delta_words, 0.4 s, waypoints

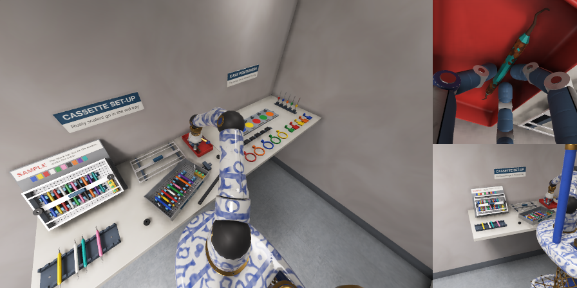R -147 710 695, -15 97 21, -83 -1 -56, 18, tips 0 -19 147, 14 8 147, -14 9 147. Base. Camera 733, 0 71 71, 100 0 0

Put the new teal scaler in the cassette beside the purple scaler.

R up 12 open 1t500502500i501501500m499500500 B500500500
